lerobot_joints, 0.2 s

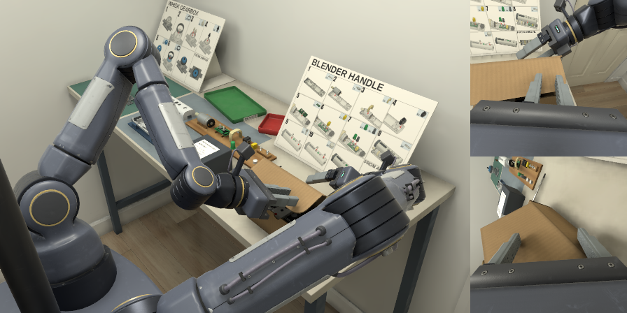R joints 10 60 18 62 22 62 136, 618 -37 105, -1 82 -57, 53 -48 -70, 96. L joints -5 49 49 125 48 -73 118, 470 -54 180, 88 -22 -43, -25 -97 -1, 22. Torso joints 528. Base. Camera -48 -554 766, 50 66 -56, 78 -62 -3
{"right_j1.pos": 10.3, "right_j2.pos": 60.2, "right_j3.pos": 17.8, "right_j4.pos": 62.3, "right_j5.pos": 22.4, "right_j6.pos": 61.7, "right_j7.pos": 135.7, "right_grip.pos": 88, "left_j1.pos": -4.7, "left_j2.pos": 49.4, "left_j3.pos": 48.7, "left_j4.pos": 125.4, "left_j5.pos": 47.7, "left_j6.pos": -73.0, "left_j7.pos": 117.7, "left_grip.pos": 20, "t1.pos": 527.8, "forward.pos": 0.0, "left.pos": 0.0, "turn_left.pos": 0.0}

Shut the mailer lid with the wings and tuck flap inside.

{"right_j1.pos": 10.3, "right_j2.pos": 60.1, "right_j3.pos": 17.8, "right_j4.pos": 62.6, "right_j5.pos": 22.4, "right_j6.pos": 61.6, "right_j7.pos": 135.6, "right_grip.pos": 87, "left_j1.pos": -4.6, "left_j2.pos": 49.6, "left_j3.pos": 48.5, "left_j4.pos": 125.6, "left_j5.pos": 46.8, "left_j6.pos": -73.3, "left_j7.pos": 118.3, "left_grip.pos": 20, "t1.pos": 527.8, "forward.pos": 0.0, "left.pos": 0.0, "turn_left.pos": 0.0}
